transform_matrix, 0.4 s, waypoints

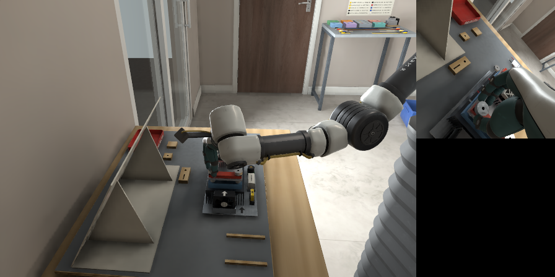R 574 -273 953, 0 0 -100, 0 -100 0, 22, tips 15 28 124, 23 64 125, 6 65 125, -10 41 58, -22 41 52. Base. Camera 703 396 1466, -15 -84 -52, -98 19 -2
matrix: 1.000 0.003 0.002 0.574 0.003 -1.000 0.002 -0.273 0.002 -0.002 -1.000 0.953; gripper: 0.022; thumb: 0.015 0.028 0.124; index: 0.023 0.064 0.125; middle: 0.006 0.065 0.125; ring: -0.010 0.041 0.058; little: -0.022 0.041 0.052
base: 0.000 0.000 0.000

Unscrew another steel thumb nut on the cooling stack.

matrix: 1.000 0.017 -0.001 0.575 0.017 -1.000 0.003 -0.273 -0.001 -0.003 -1.000 0.953; gripper: 0.014; thumb: 0.015 0.033 0.124; index: 0.023 0.060 0.125; middle: 0.006 0.061 0.126; ring: -0.010 0.041 0.066; little: -0.021 0.039 0.059
